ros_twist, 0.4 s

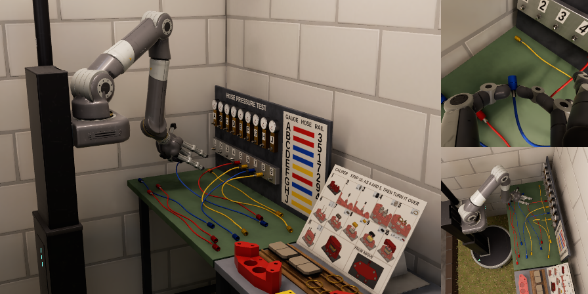R 513 275 124, 59 37 -71, 58 -81 6, 9, tips 0 -19 159, 30 112 167, 0 13 161, -30 112 167. Base. Camera -509 -1946 830, 47 85 -26, 88 -48 -1

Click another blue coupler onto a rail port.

twist: {linear: {x: 0.103, y: -0.057, z: -0.001}, angular: {x: 0.04, y: 0.03, z: -0.69}}
gripper: {position: 0.000}
thumb: {thumb_x: 0.000, thumb_y: 0.003, thumb_z: -0.002}
index: {index_x: 0.000, index_y: -0.007, index_z: 0.004}
middle: {middle_x: 0.000, middle_y: -0.007, middle_z: -0.007}
ring: {ring_x: 0.000, ring_y: -0.004, ring_z: 0.002}
cmd_vel: {linear: {x: 0.000, y: 0.000}, angular: {z: 0.000}}
